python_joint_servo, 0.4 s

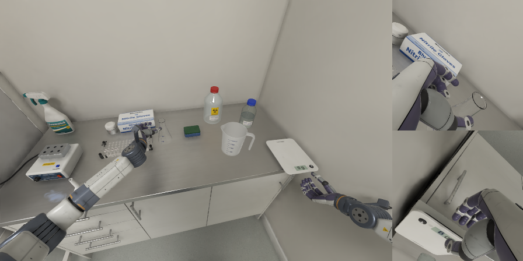R joints -11 73 -24 91 -96 5 -19, 524 -497 22, 97 22 -1, 0 -5 -100, 32, tips 15 23 125, 21 70 126, 4 70 125, -13 70 121, -28 73 109. L joints 27 37 -38 93 -24 -41 152, 707 249 141, 82 -51 -26, -53 -85 0, 38, tips 15 -11 125, 15 -83 126, 6 -44 75, -10 -40 66, -22 -39 60. Torso joints 829. Base. Camera 134 4 638, 74 4 -67, 5 -100 0
right.servo_j([-0.190, 1.267, -0.416, 1.590, -1.674, 0.080, -0.339])
right.gripper.move(0.032)
right.move_thumb(0.015, 0.023, 0.125)
right.move_index(0.021, 0.070, 0.126)
right.move_middle(0.004, 0.070, 0.125)
right.move_ring(-0.013, 0.070, 0.121)
right.move_little(-0.028, 0.073, 0.109)
left.servo_j([0.463, 0.639, -0.671, 1.617, -0.412, -0.707, 2.648])
left.gripper.move(0.038)
left.move_thumb(0.015, -0.011, 0.125)
left.move_index(0.015, -0.083, 0.126)
left.move_middle(0.006, -0.044, 0.075)
left.move_ring(-0.010, -0.040, 0.066)
left.move_little(-0.022, -0.039, 0.060)
torso.move(0.829)
base.move(0.000, 0.000, 0.000)

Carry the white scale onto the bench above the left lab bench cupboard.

right.servo_j([-0.214, 1.235, -0.372, 1.578, -1.551, 0.093, -0.443])
left.servo_j([0.464, 0.640, -0.671, 1.618, -0.409, -0.708, 2.646])
left.move_thumb(0.015, -0.011, 0.124)
left.move_little(-0.021, -0.039, 0.060)
torso.move(0.828)
